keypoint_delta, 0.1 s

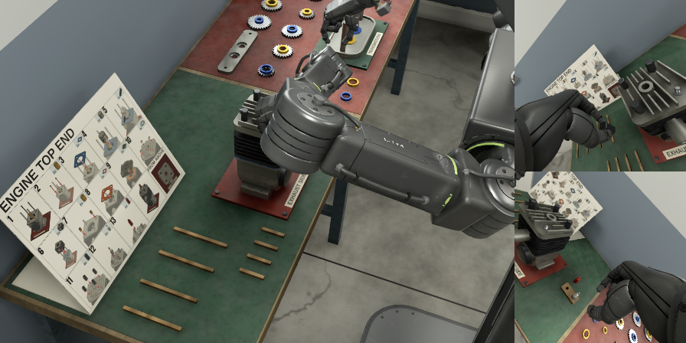R 186 882 1242, 0 100 0, -99 0 13, 15, tips 13 20 104, 13 58 105, 5 37 62, -8 34 55, -18 33 50. L 34 895 947, 0 100 0, 98 0 -17, 4, tips 13 -26 104, 13 -48 106, 6 -38 53, -8 -34 48, -18 -34 44. Base. Camera 1954, 0 73 68, 100 -1 0

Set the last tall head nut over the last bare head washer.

R500500500496500501505500500t499500500i499500500m500500500l500500500 L519482564497499505505499498t501489497i502511496m500500500r500500500l500500500 B500500500
